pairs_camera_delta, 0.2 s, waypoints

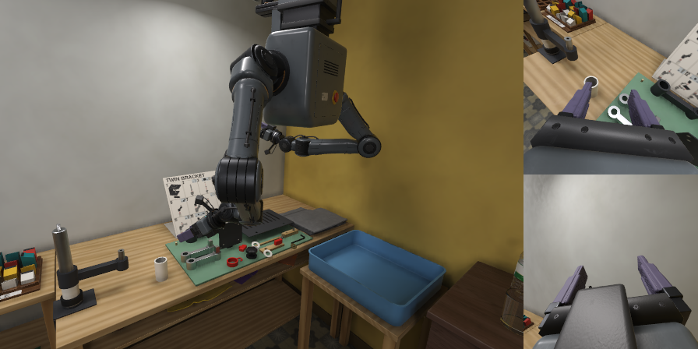R -40 -252 1345, -80 -51 32, 50 -27 82, 94. L -266 211 957, -80 43 41, 34 -24 91, 66. Base. Camera 1394, 2 -97 -26

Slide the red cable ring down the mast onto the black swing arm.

R: position x=+0 y=-1 z=+0 | L: position x=+3 y=+0 z=-2 rotation rx=-0.2 ry=-1.0 rz=-1.2 | base forward=+0 left=+0 turn_left=+0.0
